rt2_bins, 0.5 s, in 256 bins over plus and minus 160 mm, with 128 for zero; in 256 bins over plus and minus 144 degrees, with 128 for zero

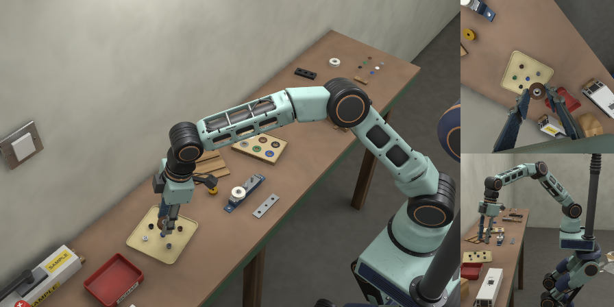R 493 463 120, 15 19 -97, -86 50 -4, 39. Base. Camera -153 900 1186, 47 -49 -73, -72 -69 0

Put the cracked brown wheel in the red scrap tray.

0 136 224 128 134 128 117 255 128 128 128
